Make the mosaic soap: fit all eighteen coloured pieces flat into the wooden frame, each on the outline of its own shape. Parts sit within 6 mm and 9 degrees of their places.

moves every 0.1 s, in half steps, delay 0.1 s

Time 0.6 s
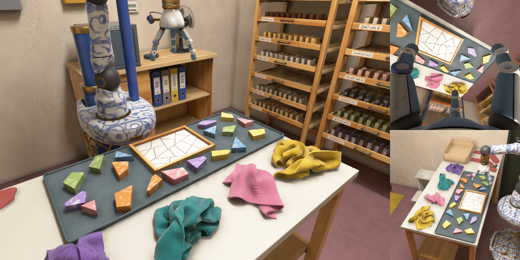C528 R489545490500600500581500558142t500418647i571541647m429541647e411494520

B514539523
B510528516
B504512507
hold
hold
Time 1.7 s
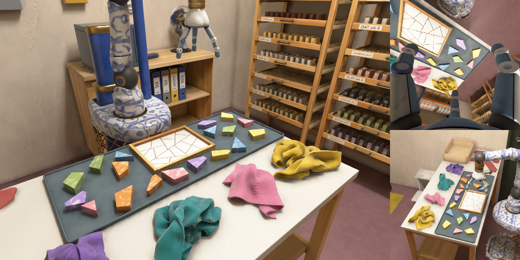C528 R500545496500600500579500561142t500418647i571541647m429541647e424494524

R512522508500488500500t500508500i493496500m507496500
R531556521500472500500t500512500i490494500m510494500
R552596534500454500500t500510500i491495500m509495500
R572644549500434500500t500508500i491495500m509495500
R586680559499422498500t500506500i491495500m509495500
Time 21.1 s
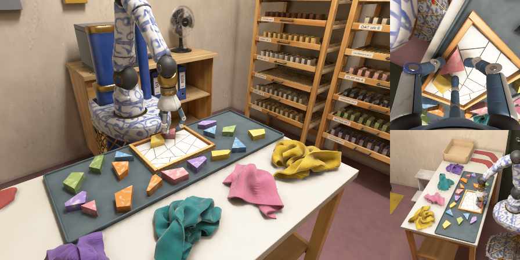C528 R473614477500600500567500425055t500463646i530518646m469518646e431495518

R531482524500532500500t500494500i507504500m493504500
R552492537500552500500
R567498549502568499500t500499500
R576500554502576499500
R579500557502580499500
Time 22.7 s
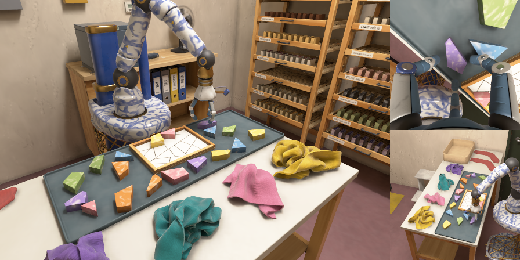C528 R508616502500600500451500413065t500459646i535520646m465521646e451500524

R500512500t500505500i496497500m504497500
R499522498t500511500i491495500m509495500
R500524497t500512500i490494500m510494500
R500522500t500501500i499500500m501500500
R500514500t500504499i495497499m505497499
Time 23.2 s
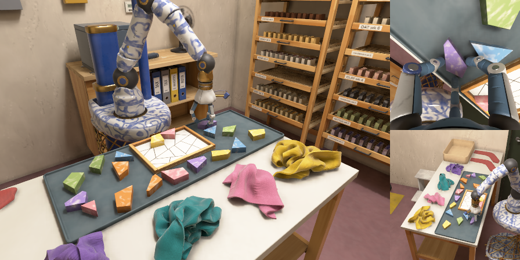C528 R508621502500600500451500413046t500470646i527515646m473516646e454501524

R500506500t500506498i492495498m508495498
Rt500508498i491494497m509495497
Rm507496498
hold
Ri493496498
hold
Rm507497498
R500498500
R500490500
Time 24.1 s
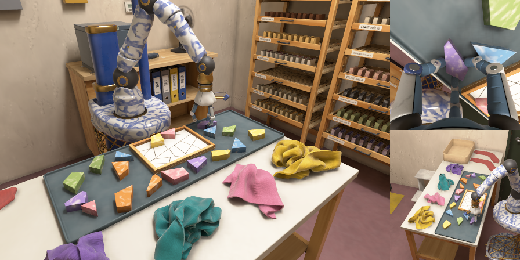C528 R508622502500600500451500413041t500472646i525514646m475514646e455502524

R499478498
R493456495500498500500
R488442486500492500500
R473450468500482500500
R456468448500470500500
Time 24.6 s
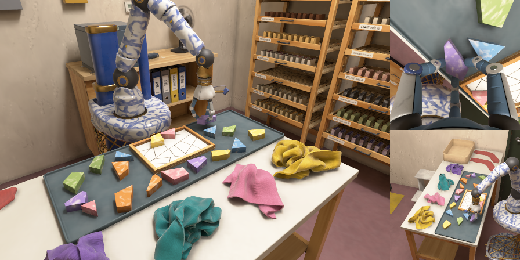C528 R506612500500600500455500411041t500472646i525514646m475514646e446498523

R442486431500460500500
R433496420500454500500
R428500414498452501500
R427500413498450501500
R427500413498448501500
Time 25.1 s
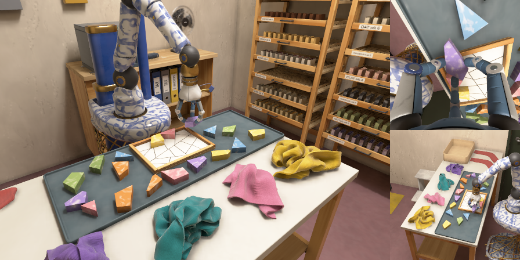C528 R489610480501600500493500400041t500472646i525514646m475514646e437496518

R428500414498448501500
R427500413498450501500
R427500413498450501500
R430504413498450501500
R431508417498450501500
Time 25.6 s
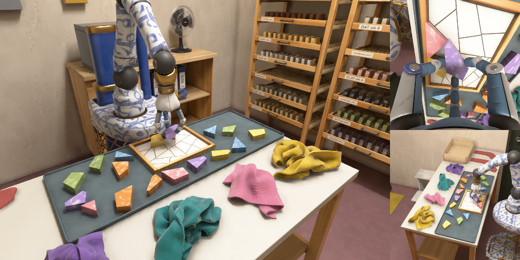C528 R469610456501600500540500408041t500472646i525514646m475514646e436497511

R441510429498458501500i492496497m507498498
R453510443498468501500
R470508465498478501500
R487506482498488501500
R495502494
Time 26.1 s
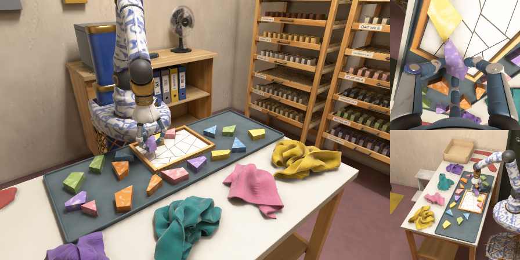C528 R457612441500600501566500425041t500472646i525514646m475515646e438499503

R499500498
hold
hold
hold
R500500500
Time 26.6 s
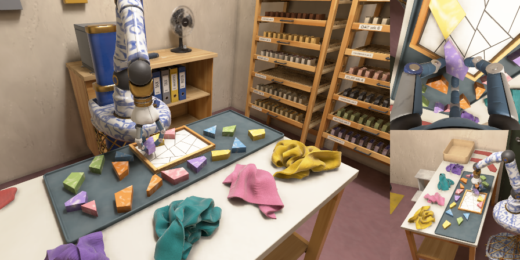C528 R456613441500600500567500425041t500472646i525514646m475515646e438499503

R500502500
R500506500500502500500
R500510500
R500510500
R500510503
R498508504
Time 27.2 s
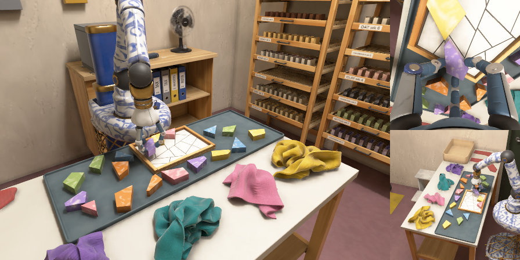C528 R456615441500600500566500425041t500472646i525514646m475515646e439500502

R498510504
R498510501
R500510500
R500510500
R499510498
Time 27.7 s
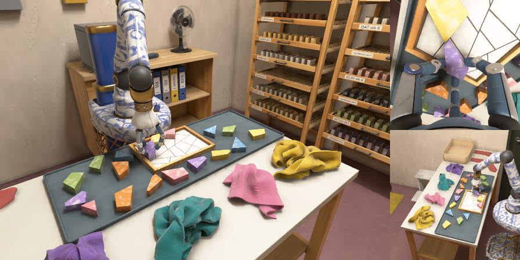C528 R456618442500600500566500425041t500472646i525514646m475515646e440501500

R499510498
R500508500
R498502501500502500500
hold
hold
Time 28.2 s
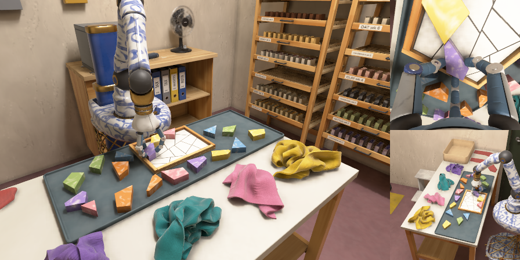C528 R456620441500600500565500424041t500472646i525514646m475515646e441501500

R500500500t500504499m505498498
R500502500t500502500i496498499m502499500
Rt500499500i501500500m500501500
Ri501501500m499501500
R500494500t500498500i502501500m499501500
R500486500t500498500m498501500
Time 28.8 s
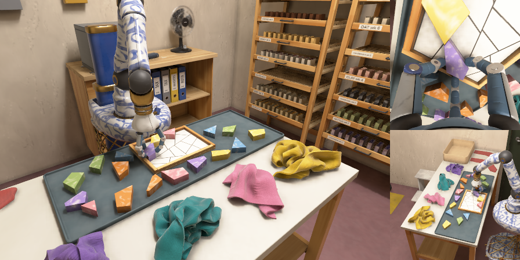C528 R456620441500600500565500424045t500470646i527516646m474515646e441501500

R499472498t500496500i503502500m497502500
R496462493500498500500t500494500i505503500m495503500
R485468476500496500500t500494500
R473482458500494500500m497502500
R456492432500490500500
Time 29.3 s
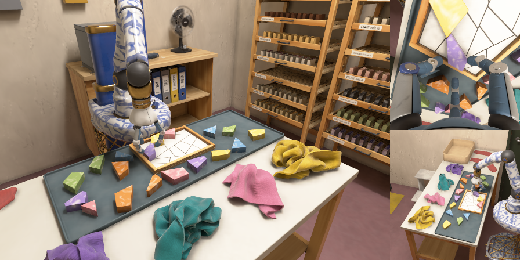C528 R453613438500600500567500426057t500463646i532518646m469518646e438500500

R442498413500486500500m499501500e509524443
R434500399500486500500
R431500396498486501500
R427500394498484501500
R430500394497484500500
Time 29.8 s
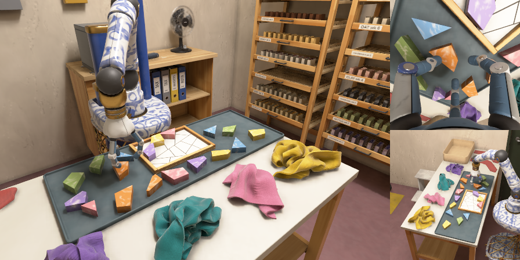C528 R437612413500600501576501435059t500462646i532519646m468519646e438510481

R430506394497484500500
R432510397498484501500
R442516413498488501500
R455518431497490500500
R473514458497494500500
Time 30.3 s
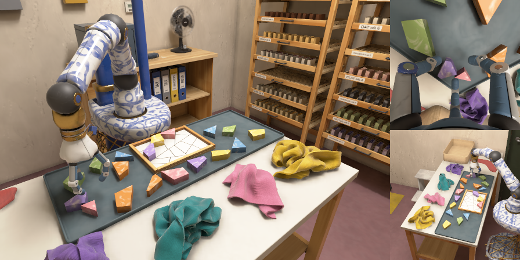C528 R418615385500600501585501447059t500462646i532519646m468519646e430526461

R486508477
hold
hold
hold
hold
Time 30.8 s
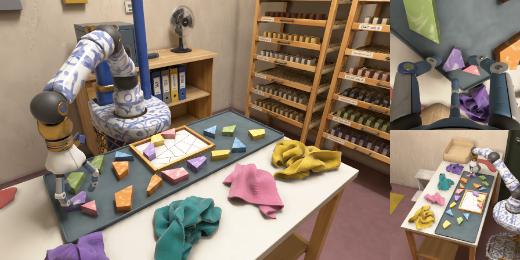C528 R417616383500600500585500447059t500462646i532519646m468519646e428528459

hold
R500512500t500505500i496498500m504497500
R502522499t500510500i491495500m509494500
R502526499t500511500i490494500m509494500
R500522500t500501500i499499500m501499500
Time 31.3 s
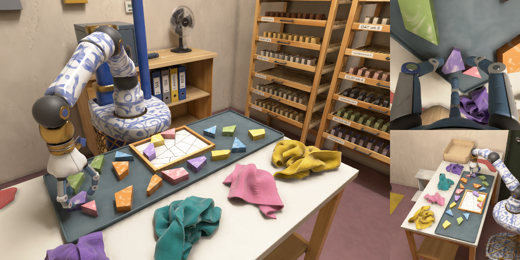C528 R417620382500600500585500447042t500471646i525515646m474515646e429530458

R500514500t500504499i494497498m505497498
R500506500t500504500i497498500m503498500
Rt500503501
Rt500499500i500500501m499501500
R500502500500498500500t500502498i496497498m504498498
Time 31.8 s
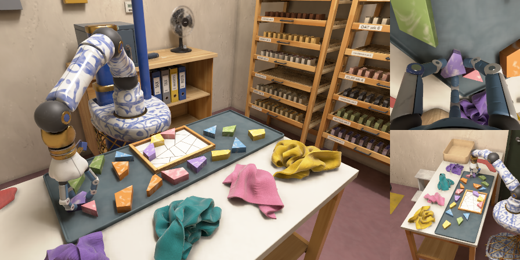C528 R417622382500600500585500447038t500473647i523514647m477514646e429530458

Rt500505497i493496496m507496497
Ri493496497
Rt500506499
R500496500i494496498
R500488500t500505499
R501478502
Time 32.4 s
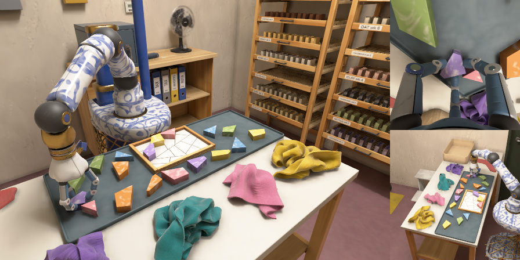C528 R417622382500600500585500448036t500474646i522513646m478513645e429530458

R504456507500498500500
R510438518500492500500
R524446538500480500500e515454540
R539468559500468500500
R553486578500458500500
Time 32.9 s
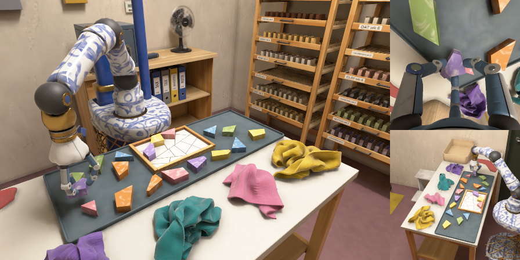C528 R420610388500600500590500457036t500474646i522513646m478513645e431519467

R561494592501450502500
R564498598501446502500
R565500599503446500500
R565500599503446500500
R565500599503446500500
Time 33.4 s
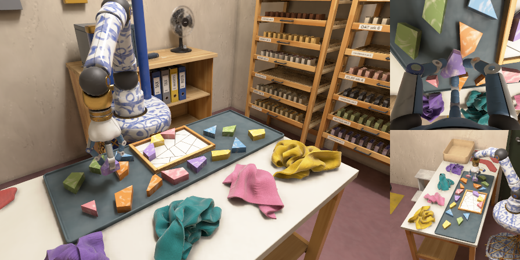C528 R437609414500600499600500504036t500474646i522513646m478513645e433505487

R565500599502446499500
R565500599502446499500
R565500599503448500500
R567500598501446502500
R565498597500446500500
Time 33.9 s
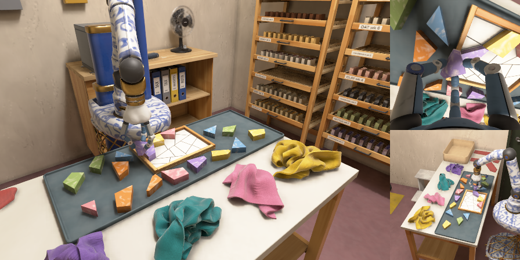C528 R455609441500600499585501552036t500474646i522513646m478513645e431498504

R565498599503448500500
R565500599503448500500
R567502598502446499500
R565504597502446499500
R563506594503448500500
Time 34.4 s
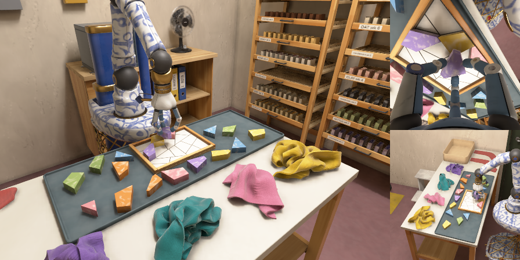C528 R473610468500600499548501588036t500474646i522513646m478513645e430495515

R555510582503456500500i494495498m505496499
R543512563502468499500
R528510539502480499500
R514504520502490499500
R506502508502496499500
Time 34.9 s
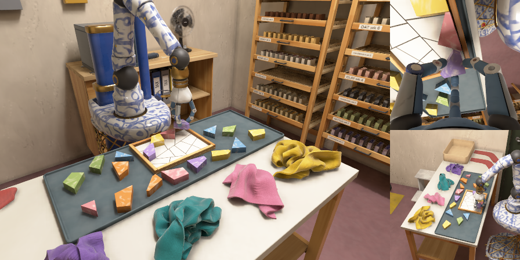C528 R484612485499600499519501598036t500473646i522513646m477513646e432495517

hold
R502500499502500499500
hold
hold
hold
